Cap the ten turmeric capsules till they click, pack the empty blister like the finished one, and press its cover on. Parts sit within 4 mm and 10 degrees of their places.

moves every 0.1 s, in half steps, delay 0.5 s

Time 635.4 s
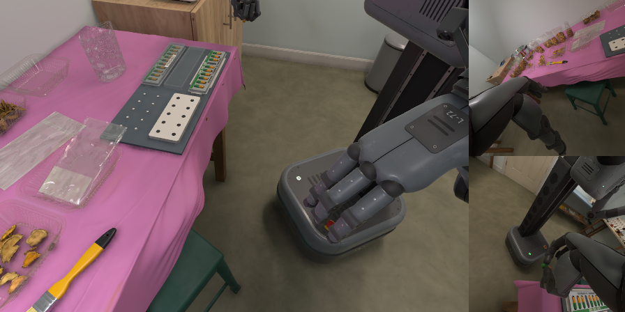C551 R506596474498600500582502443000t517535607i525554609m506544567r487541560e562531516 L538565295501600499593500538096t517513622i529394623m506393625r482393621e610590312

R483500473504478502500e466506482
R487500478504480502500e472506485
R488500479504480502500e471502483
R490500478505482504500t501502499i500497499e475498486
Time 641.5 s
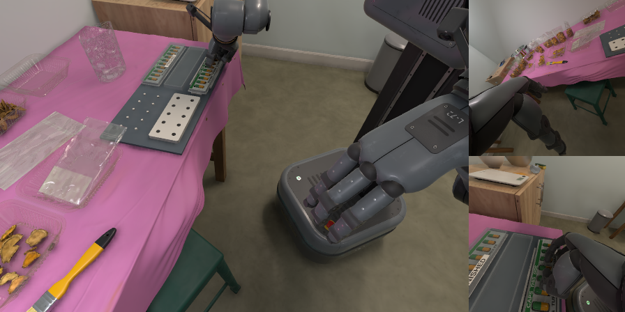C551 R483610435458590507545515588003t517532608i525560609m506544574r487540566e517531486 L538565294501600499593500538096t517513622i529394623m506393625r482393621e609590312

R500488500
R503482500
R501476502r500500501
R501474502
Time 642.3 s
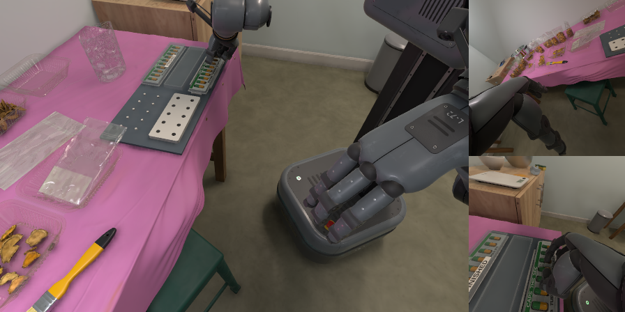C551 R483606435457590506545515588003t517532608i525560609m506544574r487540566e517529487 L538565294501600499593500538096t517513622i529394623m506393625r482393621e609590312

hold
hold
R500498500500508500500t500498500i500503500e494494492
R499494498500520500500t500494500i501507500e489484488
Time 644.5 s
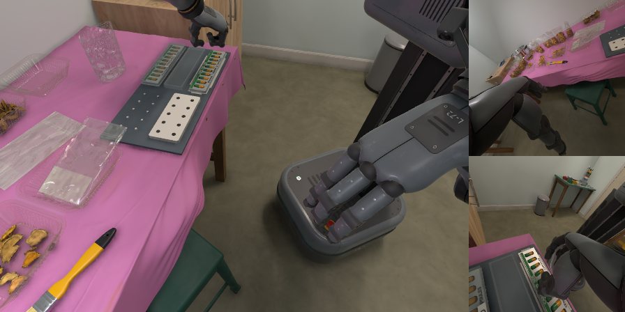C551 R481594433483596520593509536020t517522612i526573616m506544574r487540567e513519480 L538565295501600499593500538096t517513622i529394623m506393625r482393621e610590312

Rt500497499
hold
R497500500496512498500t500510502i499490502
R493498500487536492500t500516502i498484502
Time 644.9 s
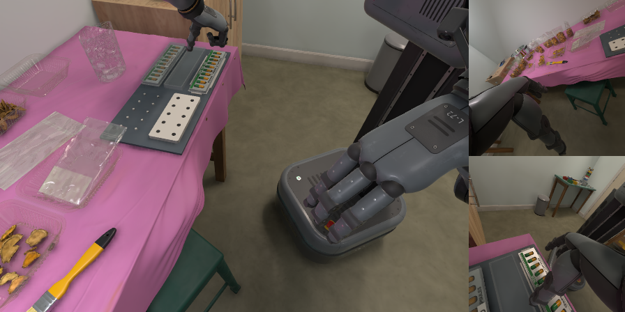C551 R481594433483596520593509536067t517490623i529604624m506544574r487540567e513519480 L538565294501600499593500538096t517513622i529394623m506393625r482393621e610590312

R487498502482554488500t500517501i498484501
R484498501478560489500t500512500i499489500
R486498500477560492500i500497500
R486496500481560494500t500505500i499494500m500500499r500500499
R486496500485560496500t500504500i500499500m500500501r500500499
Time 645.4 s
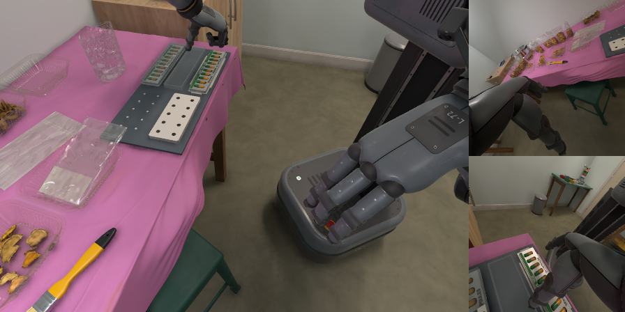C551 R481594433488598518597508525058t517496624i528596625m506544574r487540567e513519481 L538565294501600499593500538096t517513622i529394623m506393625r482393621e610590312

R486498500488560501500i500496500r500500499e521484527
R486500500493560500500t500502500m500500501
R486498498496560501500t500504500i500496500m500500497r500500498
R487500499498560501500t500499500i500500499m500501500r500500501
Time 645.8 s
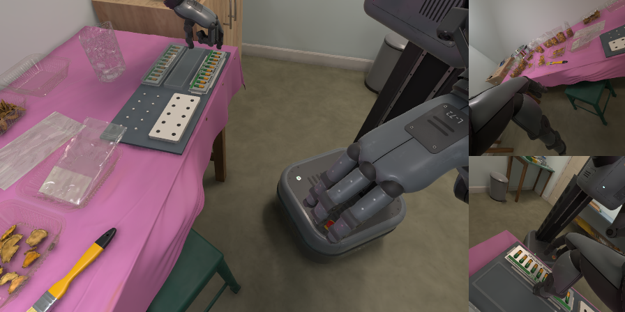C551 R478594433500600506598501479040t517508624i527586625m506544574r487540567e516519485 L538565295501600499593500538096t517513622i529394623m506393625r482393621e610590312

R487500499500560500500t500503500i500496500m500500499r500501500
R487500499499560498500t500498500i500501500m500500502r500500502
R486498500497560500500t500499500m500500501r500500501
R486498500498560501500
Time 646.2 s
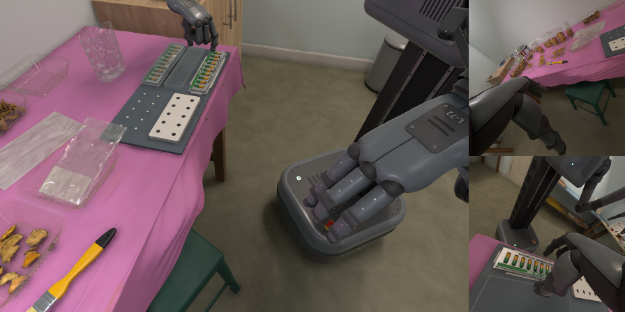C551 R474594432501600500579499438035t517511624i527582625m506544575r487540566e521517491 L538565295501600499593500538096t517513622i529394623m506393625r482393621e610590312

R487500499498560501500
R488500501500560500500
R488500501500560500500
R488500501498560501500
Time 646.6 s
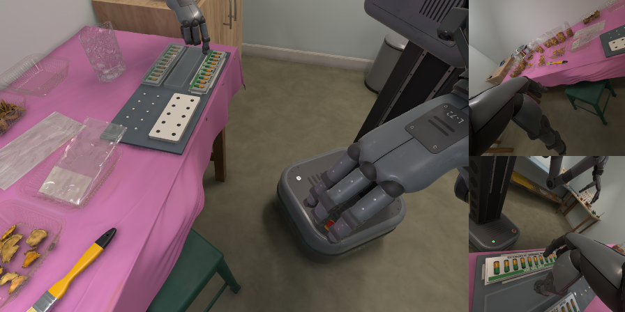C551 R471594432501600499543499410034t517511624i527581625m506544575r487540567e526514496 L538565294501600499593500538096t517513622i529394623m506393625r482393621e610590312

R490500502498560501500
R490500502500560500500
R490500500500558500500
R490500500500556500500
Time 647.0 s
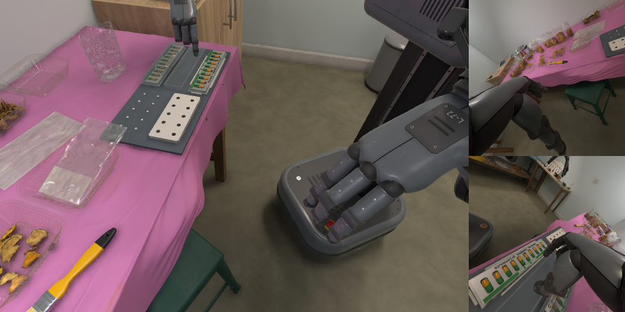C551 R468594432501600499499499400035t517511624i527582625m506544575r487540567e533509501 L538565295501600499593500538096t517513622i529394623m506393625r482393621e610590312

R493500500498554501500
R494500499498552501500
R496500498498552501500
R493500497500556503500
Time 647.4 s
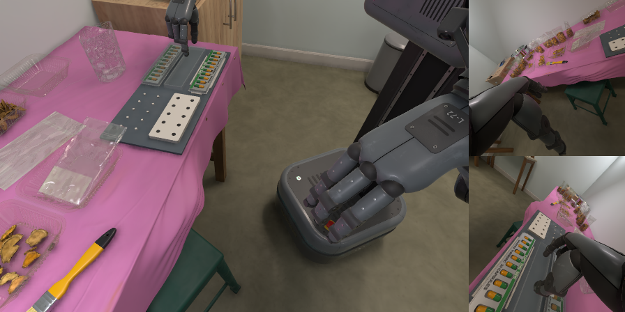C551 R466594433500600499456499410035t517511624i527582625m506544575r487540567e538506504 L538565295501600499593500538096t517513622i529394623m506393625r482393621e610590312

R493502497500558503500
R494504499500560503500
R494512499498560501500e480516492
R496518498498560501500
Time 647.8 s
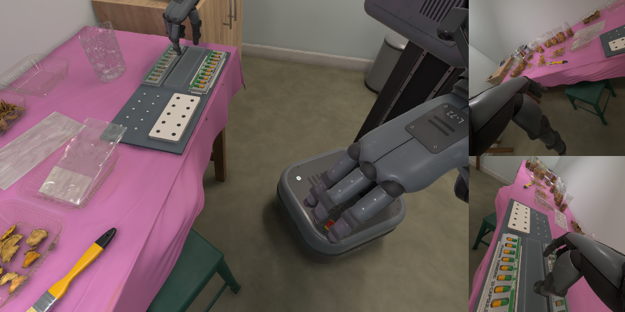C551 R465594433500600498425499434035t517511624i527582625m506544575r487540567e541506505 L538565295501600499593500538096t517513622i529394623m506393625r482393621e610590312

R496520498500560503500
R500524500501560502500
R502520499500556500500
R503514498500550500500
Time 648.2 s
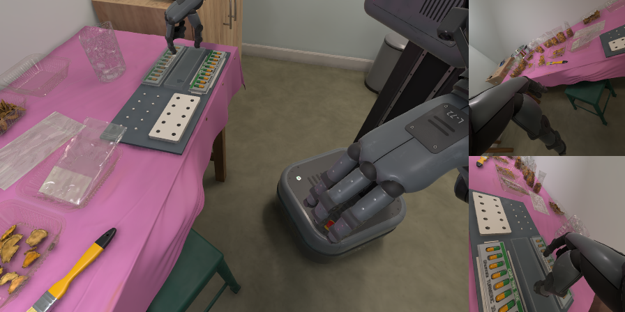C551 R464595432498600499404498472035t517511624i527582625m506544575r487540567e539509505 L538565295501600499593500538096t517513622i529394623m506393625r482393621e610590312

R502508499500540500500
R502504499500528500500
R502502499500516500500
hold
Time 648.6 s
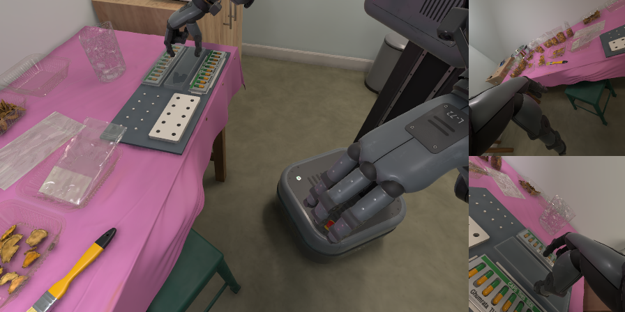C551 R464600432497600500401497515035t517511624i527582625m506544575r487540567e532516501 L538565295501600499593500538096t517513622i529394623m506393625r482393621e610590312

hold
hold
hold
R501510504
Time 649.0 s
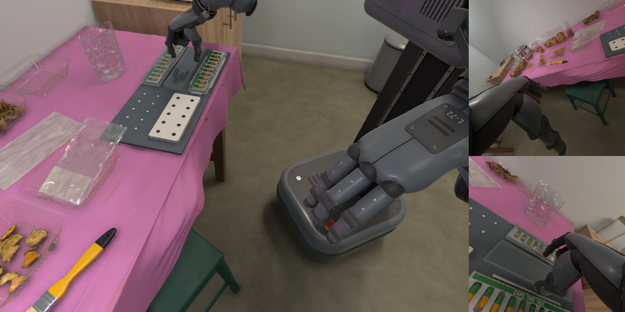C551 R464601432497600500407497537035t517511624i527582625m506544575r487540567e528520498 L538565294501600499593500538096t517513622i529394623m506393625r482393621e610590312

R501520509
R500522507
R500518503
R502514499
R502510499
R500508500
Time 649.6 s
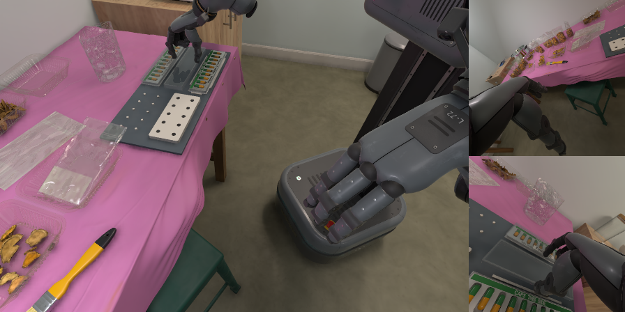C551 R464603433497600501407497537035t517511624i527582625m506544575r487540567e528521498 L538565294501600499593500538096t517513622i529394623m506393625r482393621e610590312

R500506500
hold
hold
R500500500t500502500i500497500
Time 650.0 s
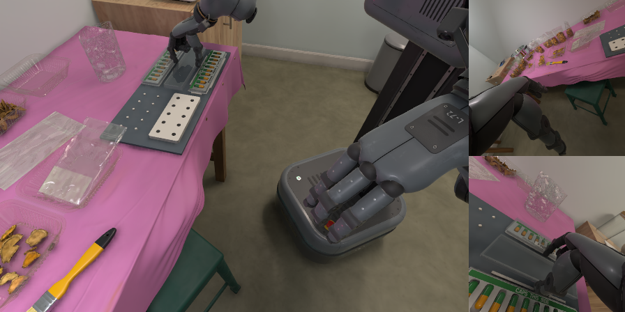C551 R464606433497600500407497537035t517511624i527582625m506544575r487540567e528523498 L538565294501600499593500538096t517513622i529394623m506393625r482393621e610590312

Rt500505500i500495500
hold
Rt500501500i500499500
Rt501505500i500495500m500500498r500500498
Rt501507499i500492499m500500497r500500497
hold
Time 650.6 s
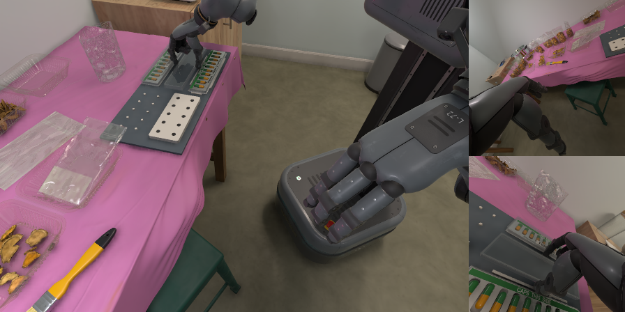C551 R464607433497600500407497537034t517512624i527580625m506544575r487540567e527523498 L538565294501600499593500538096t517513622i529394623m506393625r482393621e610590312

Rt501509499i500492499m500500497r500500497
Rm500500497r500500497
Rm500500497r500500497
Rm500500497r500500497
hold
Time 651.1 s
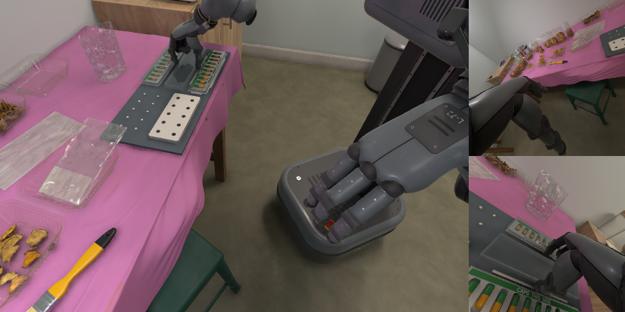C551 R464607433497600500407497537032t517512623i526579625m506544572r487540564e528523498 L538565294501600499593500538096t517513622i529394623m506393625r482393621e610590312

Rm500500497r500501497
hold
R500494500m500500497r500501498
R502488499
R506478498m500501498r500501499
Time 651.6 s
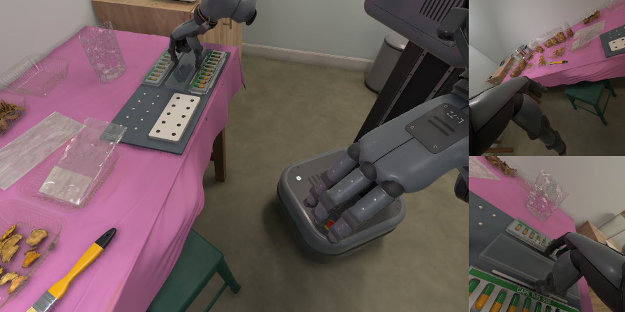C551 R464607433497600500407497537032t516513623i526579625m506544568r487540560e527523498 L538565294501600499593500538096t517513622i529394623m506393625r482393621e610590312

R515472497
R533476491
R552484488
R561492486e508490504
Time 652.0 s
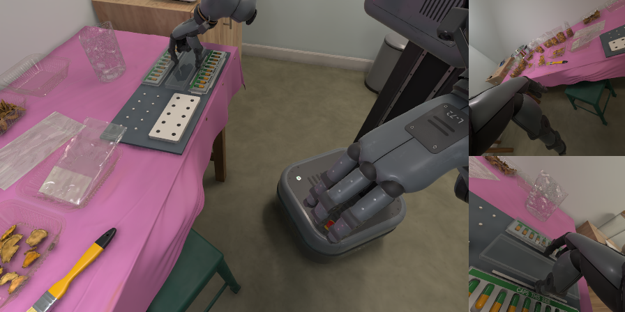C551 R464606433497600500407497537032t516513623i526579625m506544565r487542558e528523498 L538565295501600499593500538096t517513622i529394623m506393625r482393621e610590312

R561498486e505492504
R544502489
R527506493
R512508496
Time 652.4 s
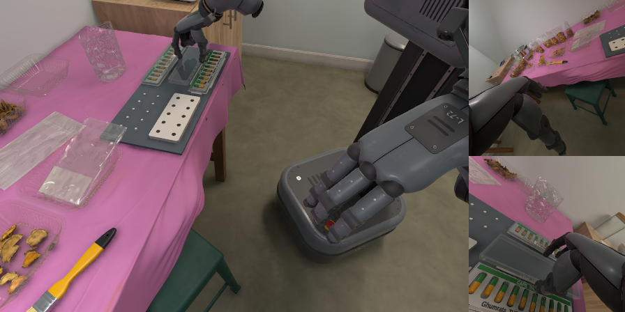C551 R471601431497600500407497537033t516513623i526579625m506545564r486542557e530520500 L538565294501600499593500538096t517513622i529394623m506393625r482393621e610590312

R504506499
R500504500
hold
hold
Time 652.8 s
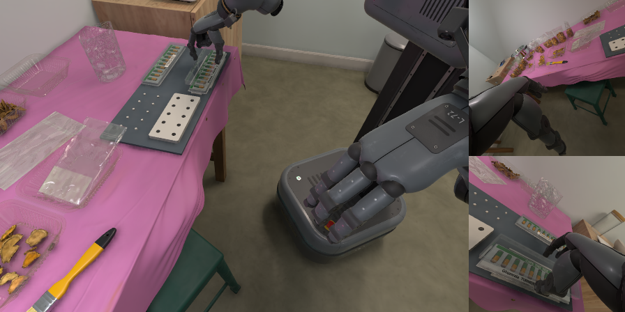C551 R481601429497600501407497537033t516513623i526579625m506545564r486542557e530519500 L538565294501600499593500538096t517513622i529394623m506393625r482393621e610590312

hold
hold
R503502498504502509500
R507506493509502516500
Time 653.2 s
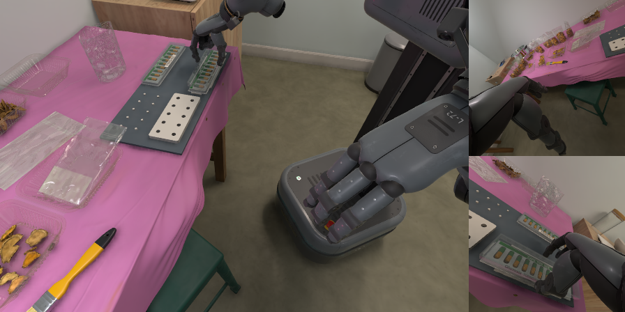C551 R481602429497600500407497537033t516513623i526579625m506545564r486542557e530520500 L538565294501600499593500538096t517513622i529394623m506393625r482393621e610590312

R507508493506500513500
R505510497503500508500
R503510500
R501506502
R501502504
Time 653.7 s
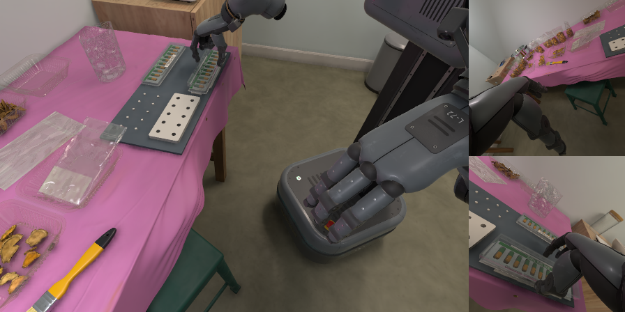C551 R482603428492600504408491538033t516513623i526579625m506545564r486542557e529523499 L538565295501600499593500538096t517513622i529394623m506393625r482393621e610590312

R500502507499500498500
R500502507497500500500
R501500504497500500500
R501502504498500497500
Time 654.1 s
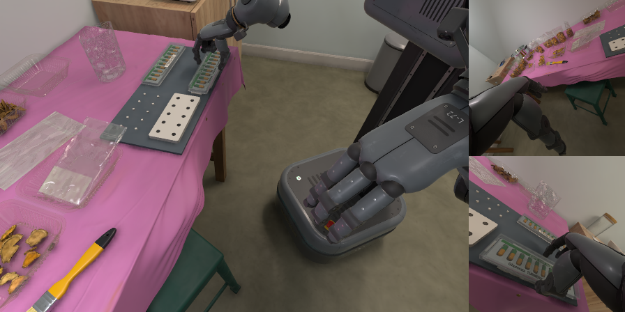C551 R482605428488599505408487538033t516513623i526579625m506545564r486542557e528525498 L538565295501600499593500538096t517513622i529394623m506393625r482393621e610590312

R498502504497500495500
R494502502
R491502501498500497500
R491504501498500494500
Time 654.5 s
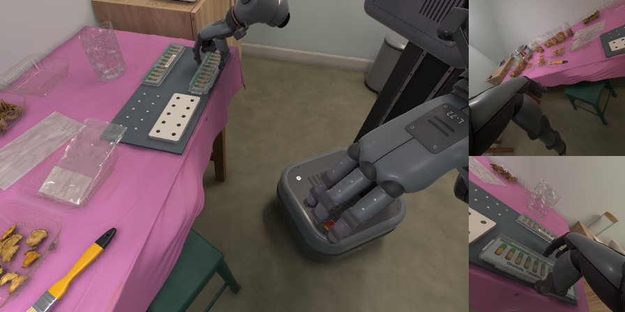C551 R482605429489599503408488538033t517513623i526579625m506545564r486542557e529524499 L538565294501600499593500538096t517513622i529394623m506393625r482393621e610590312

R491504501498500494500
R493502500499500496500
R497500500499500496500
R502500499
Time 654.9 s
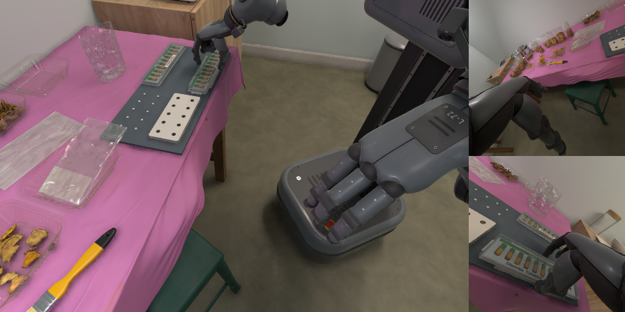C551 R481606429492600501408492538033t516513623i526579625m506545564r486542557e530523500 L538565294501600499593500538096t517513622i529394623m506393625r482393621e610590312

Rt501507500i499494500
R503500498t501502500i500498500
R503500498t500499500i500501500
Rt500498500
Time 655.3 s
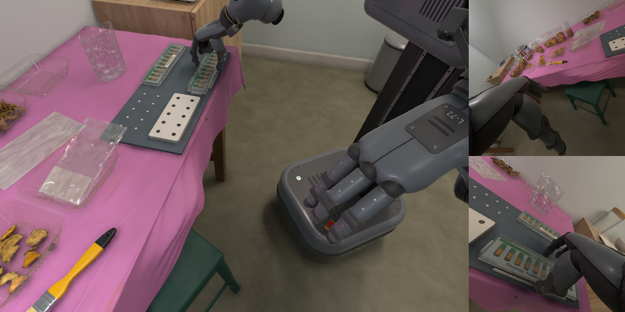C551 R480606429496600501408496538033t516512623i526579625m506545564r486542557e530522500 L538565294501600499593500538096t517513622i529394623m506393625r482393621e610590312

Rt500498500i500501500
Rt500497500i500502500
Rt500498500
hold
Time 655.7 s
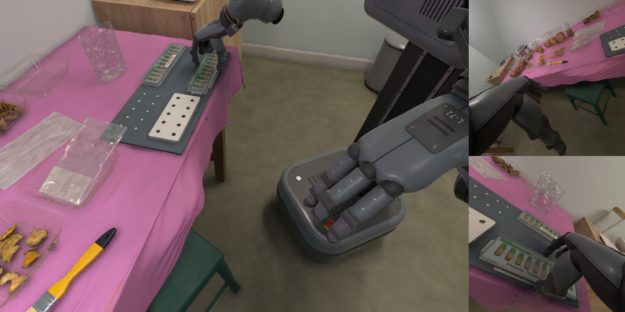C551 R481606429496600500408496538034t516512623i527580625m506545564r486542557e530523500 L538565295501600499593500538096t517513622i529394623m506393625r482393621e610590312

Ri500501500m500499504r500499504
R500498500m500499507r500498506
R500494500m500498508r500498507
R500482500m500500506r500499505
R498472501m500500504r500500504
R486476505
R472486509500500497500
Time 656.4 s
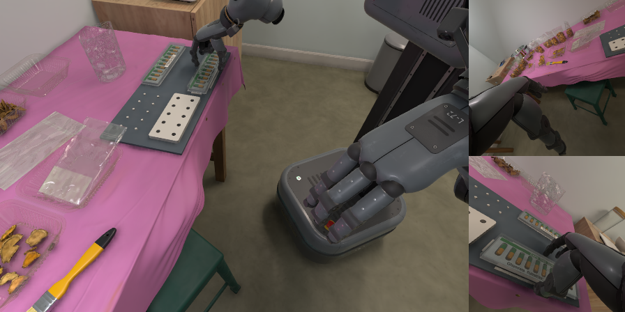C551 R481606429496600500408496538038t516509623i527583625m506544566r487542559e530523500 L538565294501600499593500538096t517513622i529394623m506393625r482393621e610590312

R462494512m500500501
R460500513 L500500500
R471504508500498500500
R483504504
